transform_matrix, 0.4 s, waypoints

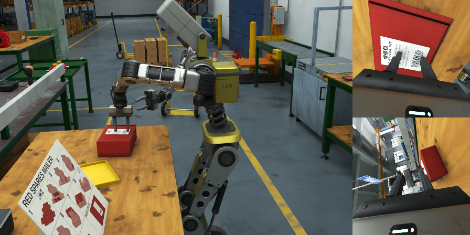R 366 -283 950, 74 67 -8, -11 0 -99, 40. L 438 -60 889, 3 0 -100, -100 6 -3, 50. Base. Camera 201 1710 1514, -2 -95 -31, -100 3 -3
right matrix: 0.664 -0.105 0.740 0.366 -0.744 0.003 0.668 -0.283 -0.072 -0.994 -0.076 0.950; gripper: 0.040
left matrix: -0.057 -0.998 0.031 0.438 -0.998 0.057 -0.003 -0.060 0.001 -0.031 -1.000 0.889; gripper: 0.050
base: 0.000 0.000 0.000

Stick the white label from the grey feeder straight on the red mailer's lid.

right matrix: 0.664 -0.106 0.740 0.367 -0.744 0.003 0.668 -0.283 -0.073 -0.994 -0.077 0.950
left matrix: -0.057 -0.998 0.031 0.437 -0.998 0.057 -0.003 -0.041 0.001 -0.031 -1.000 0.937; gripper: 0.060
